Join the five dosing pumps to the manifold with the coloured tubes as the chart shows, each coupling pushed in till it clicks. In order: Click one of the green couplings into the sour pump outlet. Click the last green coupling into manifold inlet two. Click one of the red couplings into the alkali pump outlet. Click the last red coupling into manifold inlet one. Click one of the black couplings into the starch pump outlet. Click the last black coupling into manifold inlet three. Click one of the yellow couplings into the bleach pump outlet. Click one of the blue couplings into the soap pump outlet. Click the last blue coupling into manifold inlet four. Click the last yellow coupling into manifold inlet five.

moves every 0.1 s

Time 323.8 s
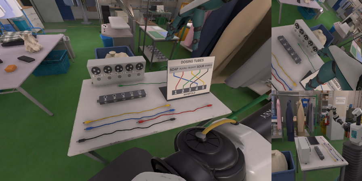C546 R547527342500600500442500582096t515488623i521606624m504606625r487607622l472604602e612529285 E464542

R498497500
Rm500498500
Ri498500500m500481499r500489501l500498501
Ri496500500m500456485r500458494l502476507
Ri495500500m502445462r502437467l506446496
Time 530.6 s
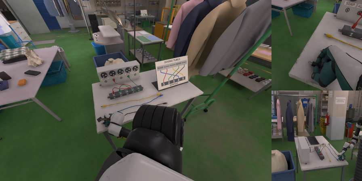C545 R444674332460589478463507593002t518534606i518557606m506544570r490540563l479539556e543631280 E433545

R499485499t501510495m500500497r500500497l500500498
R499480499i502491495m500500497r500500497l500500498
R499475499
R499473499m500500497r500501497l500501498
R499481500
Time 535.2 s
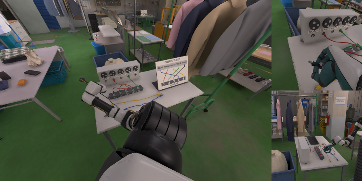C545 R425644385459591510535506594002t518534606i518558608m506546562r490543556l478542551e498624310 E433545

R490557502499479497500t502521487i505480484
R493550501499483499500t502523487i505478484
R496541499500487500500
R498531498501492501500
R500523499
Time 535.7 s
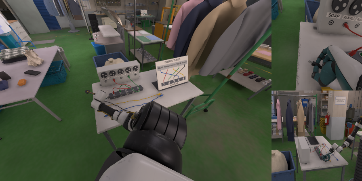C545 R421670385461592497508506599002t518535607i518558608m506546562r490543556l478542551e500626308 E433545

R500511499
R500502499500500500500t501518489i504480485r500501499
Rt501514492i504484489m500500499r500501498l500501499
Rt500509495i503487492
Rr500500499
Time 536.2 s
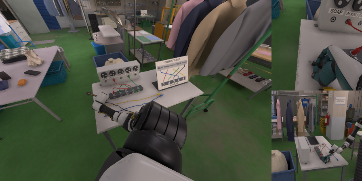C545 R421673385460592497508506600002t518535607i518558608m506546562r490544555l478543550e500626308 E433545

Rr500500501
R501498500
hold
hold
hold
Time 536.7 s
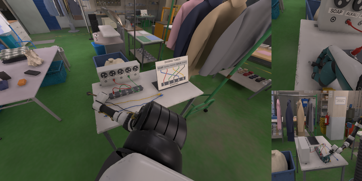C545 R421673385460592497508506600003t518534607i518557608m506546562r490543556l478543550e500626308 E433545

Rt500506498i501494497
Rt500501500i500499500
Rt500498500i500502500
R500498499t500496501i499504500
Rt500491500i499511499m500499503r500499502l500499502
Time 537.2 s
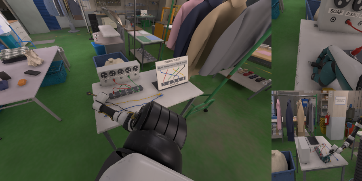C545 R421673385460592497508506600006t518532607i518559608m506546562r490543556l478543550e500626308 E433545

Rm500499506r500496504l500499503
Rt500497499i500506500r500499504l500498504
Ri500501500m500500506r500498504l501498506
Rt500502499m500500506r500500506l501499503
hold
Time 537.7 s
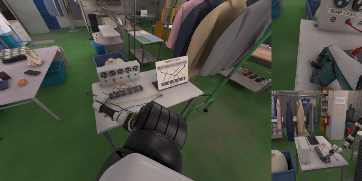C545 R421673385460592497508506600015t518526607i517568608m506544571r490540563l478540556e500626308 E433545

Rm500499504l500500502
Rr500500502
R500496499
R500494499
R501494499l501500501
R501496499
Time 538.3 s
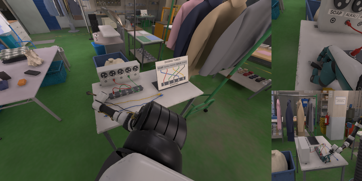C545 R421672385460592497508506600014t518527606i517568608m506543574r490540566l478540558e500626308 E433545

hold
Rl500499501
hold
R500499498501503501500
R499500498501507503500
R499502497501510504500
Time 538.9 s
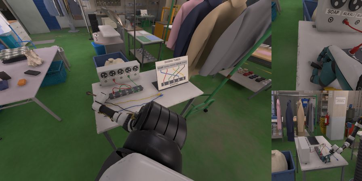C545 R421672385458591501514505599014t518527606i517568608m506543574r490540566l479539560e500626307 E433545

R498501497501512504500
R499503497501510503500
R499505498
R500505499
hold
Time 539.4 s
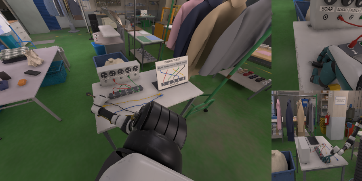C545 R420674386455589507525505597014t518527606i518567607m506543574r490540566l479539560e497627305 E433545

hold
Rt500504500i500496501
Rt500505500
Ri500496500
Ri500495500
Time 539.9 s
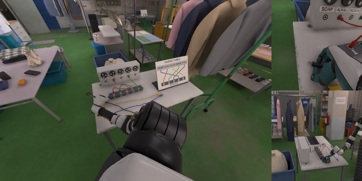C545 R420674386455589507525505597007t518531606i518564607m506543574r490540566l479539560e497627305 E433545

hold
Rt500502500i501496501
Rt500502500i501496501
Rt500501499i500498499
Rt501510494i501490494m500500498r500500498l500501498
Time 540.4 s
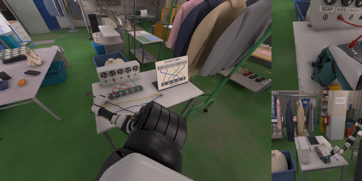C545 R420674386455589507525505597004t518532606i518559607m506543574r490540566l479539560e497627305 E433545

Rt502518489i503483488m500500497r500500497l501500497
Rt502521488i504481488m500500497l501500497
R501496498t503521488i504481489m500500497r500500497l501501497
R501491498t503522487m500500497r500500497l501500498
R500485499t503518489i503484491m500500497r500500497l500500498
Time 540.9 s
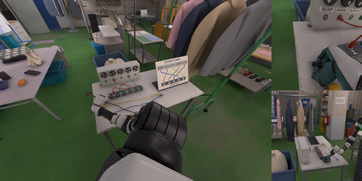C545 R421673385455589506524505597001t518534606i519557606m506544569r490540561l479540555e498627305 E433545

R500480499t502514492i502488493m500500497r500500497l500500498
R500474499t501509495i501492496m500500497l500500498
R500472499m500500497r500501497l500501498
R500479499m500500497l500501498
hold
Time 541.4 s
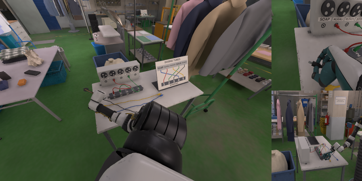C545 R420662385455589507524505597002t517534606i518558607m506544564r491541557l479541552e499627307 E433545

Rm500501498r499501499l500501499
hold
R501497499
R502488499500503501500m500501500r500501499
R504477499500507501500
R506463498501511501500
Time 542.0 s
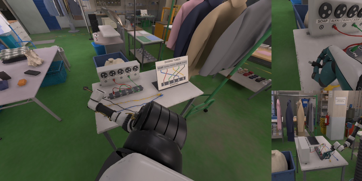C545 R421658385455589509529506596003t517534606i518558607m506545563r490542556l478541551e499626307 E433545

R509454497501514502500t502511494i502490496r500501499
R511448495501516503500t502513492i502488494
R513445495501516504500t503516491i503486493
R513443494501516505500t502518489i503485491
R514445494501515506500t503520488i504483490
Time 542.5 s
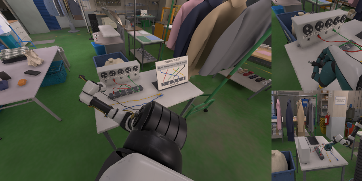C545 R427632384453585523553506584002t518534606i519558607m506545563r490543556l478541551e495624310 E433545

R514447494501515506500t503522486i504481488
R514450494501514506500
R513456494501512506500t503523485i504480487
R511464494501509506500
R509473495500507504500
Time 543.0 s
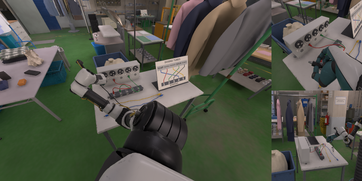C545 R434608382450579536570512570002t518535606i519557607m506545563r490543556l478541551e490620314 E433545

R507479496500505503500t503522486i504481488l500500499
R504487497500503502500t503518489i503484491m500500499l500501499
Rt502513492i502488494m500500498r500501499l500501499
Rt502511494i502490496m500500499
hold
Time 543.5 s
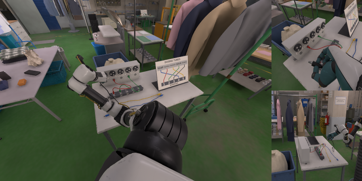C545 R435603381450578538573515567002t518534606i519558607m506545561r490544555l478542550e489618315 E433545

R500498498m500500501
hold
hold
R500498497
hold
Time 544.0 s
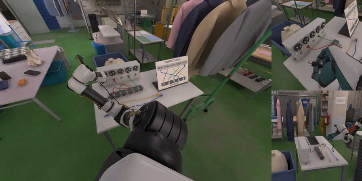C545 R435603381450578538573515567003t518534606i519558608m506545562r490544555l478543550e488619315 E433545

hold
hold
B500499500
B499494498
B498488496
B498481494
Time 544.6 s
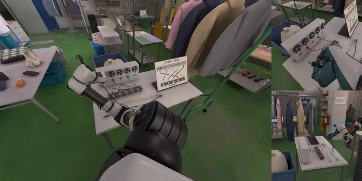C545 R436603381450578538573514567003t518534606i519558608m506545562r490544555l478543550e489619315 E433545

B497475492
B496469490
B495464488
B495460487
B494457486
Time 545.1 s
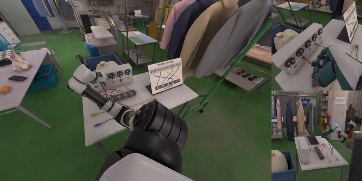C545 R436603381450578538573515567003t518534606i519558608m506545562r490544555l478543550e487619313 E433545

B493454485
B493453484
B494452484
B494453484
B494454485
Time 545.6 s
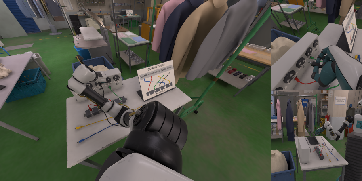C545 R435603381450578538573515567003t518534606i519558608m506545562r490544555l478543550e486619312 E433545

B494456486
B494459486
B495464488
B496469490
B497474491
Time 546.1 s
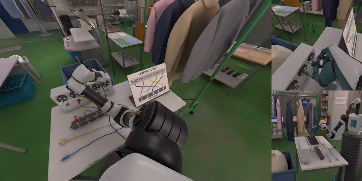C545 R435603380450578538573515567003t518534606i519558608m506545562r490544555l478543550e486619312 E433545

B497480493
B498486496
B499493498
hold
hold
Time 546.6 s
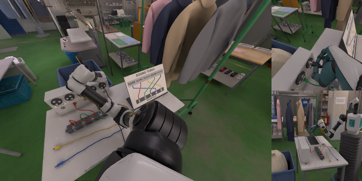C545 R435603380450578538573515567003t518534606i519558608m506545562r490544555l478543550e487619314 E433545

hold
hold
hold
hold
hold
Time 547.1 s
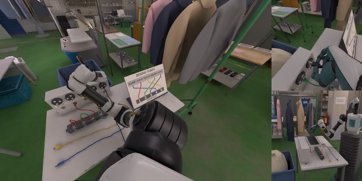C545 R435603381450578538573515567003t518534606i519558608m506545562r490544555l478543550e488619315 E433545

hold
R500498498
E509501
E533505
E564511
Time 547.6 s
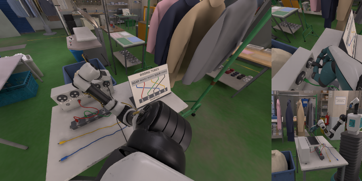C546 R447603386453578542578515561003t518534606i519558608m506545562r490544555l478543550e495618316 E437545

E590516
E600518
E589516
E561510
hold
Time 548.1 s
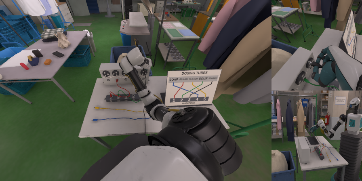C551 R520601395476578558597515521003t518534606i519558608m506545562r490544555l478543550e533617311 E463550

hold
Rt503512494i501490495r500500501l500499501
hold
hold
hold
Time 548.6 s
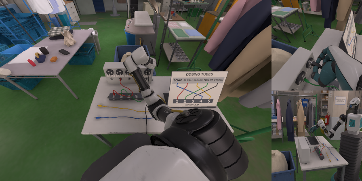C551 R524601395477578559597515519003t519534607i518558608m506545562r490544556l478542551e535617311 E465550

hold
hold
R501511498500501499500
R502525498499502498500
R504541496496503497500
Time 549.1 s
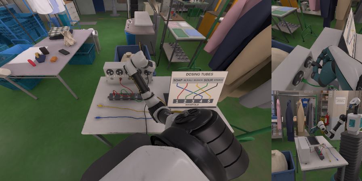C551 R525608395480579558598513517003t519534607i518558608m506545562r490544556l478542551e536619308 E465550

R505550494495504498500
R507558492493505498500
R508559491492505499500
R508559490491505500500
R508556491492506500500t501513493i502489494l501500500
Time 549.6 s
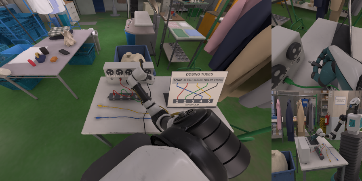C551 R529640390486587547599513506003t519534607i518558608m506545562r490544556l478542551e540625298 E465550

R507550494493505500500t501512494i502490495
R506539499494504501500t501513493i502489494
R503523508t502515492i503487493
R501508514t502517490i503485491
R500500510500500500500t503520488i504483489
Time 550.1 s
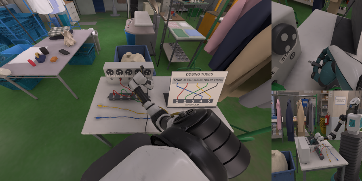C551 R532656393487590542599514500002t519534606i519557607m506545562r490544556l478542551e539625298 E465550

Rt502516491i503487492r499500499l500501499
Rt501511494i502491495
hold
R500498499
Ri501490495l500499501
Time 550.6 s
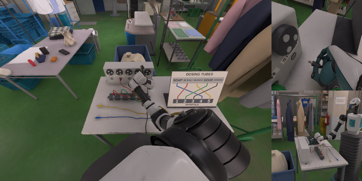C551 R532655394487590542599514500003t519534606i519557607m506545562r489544555l478543550e539624299 E465550

hold
hold
hold
hold
hold
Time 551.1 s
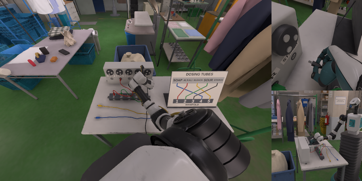C551 R532655394487590542599514500003t519534606i518557607m506545562r489544555l477542551e539624299 E465550

hold
hold
hold
hold
hold
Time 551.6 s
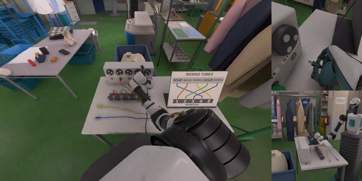C551 R532655394487590542599514500003t519534606i518557607m506545562r489544555l477542551e539624299 E465550

hold
hold
hold
hold
R499498509497500500500
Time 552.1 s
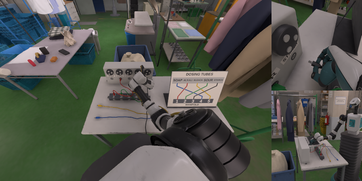C551 R532656394487590542599514500003t519534606i518557607m506545562r489544555l477542551e539624299 E465550

R498497519495500500500
R498497522t501513493i502489495l501500500
R499499519t501512494i502491496
R499498516
R499497514500500500500i502490495
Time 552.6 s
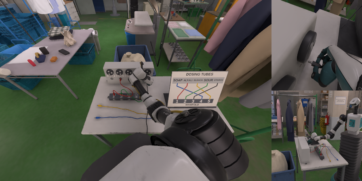C551 R531656404487592538599514499003t518534606i519558608m506545562r489544555l478542551e534618308 E465550

R500497511
R500498507
R499498504
R498497503t502513493i502489494
Rt502515492i502487493
